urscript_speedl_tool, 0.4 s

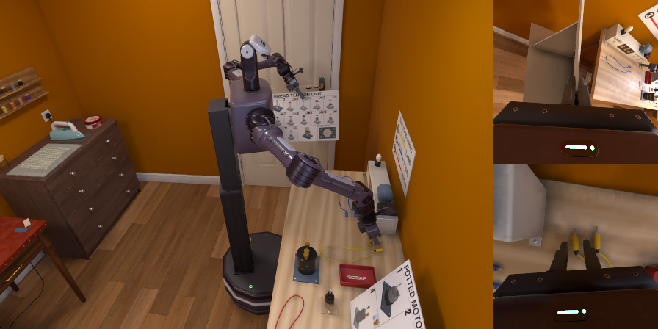R 428 1066 924, 32 95 0, 1 -1 -100, 26. L 259 793 1840, 48 74 -47, -8 -50 -86, 3. Base. Camera 1095, -6 56 83, 99 11 0

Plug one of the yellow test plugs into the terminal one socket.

speedl(in_tool([-0.007, 0.000, 0.033, 0.00, 0.00, 0.00]), a=5) # right
rq_move(196) # right
speedl(in_tool([0.000, 0.000, 0.000, 0.00, 0.00, 0.00]), a=5) # left
rq_move(255) # left
set_base([0.000, 0.000, 0.000])
